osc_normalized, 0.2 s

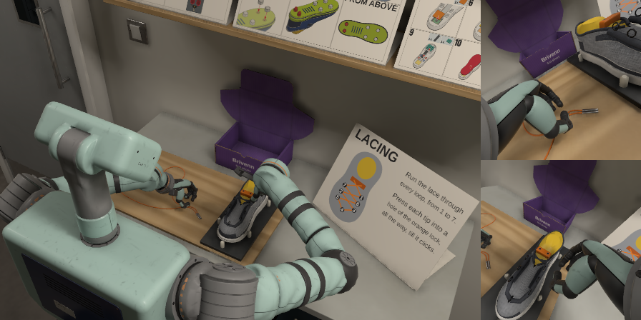R 507 -48 160, -16 37 -92, 99 1 -17, 4, tips 15 28 91, 15 51 92, 6 37 63. L 491 173 36, -2 -34 -94, -100 3 1, 3, tips 15 -27 91, 15 -51 91, 6 -36 62. Base. Camera -366 -492 1150, 66 37 -65, 49 -87 0

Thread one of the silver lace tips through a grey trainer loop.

[-0.002, 0.002, 0.001, 0.000, 0.000, 0.000, 0.91, 0.000, 0.000, 0.000, 0.000, 0.000, 0.000, 0.000, 0.000, 0.000, -0.011, 0.015, 0.012, -0.005, -0.023, 0.041, 0.93, 0.000, 0.000, 0.000, 0.000, 0.000, 0.000, 0.000, 0.000, 0.000, 0.000, 0.000, 0.000]
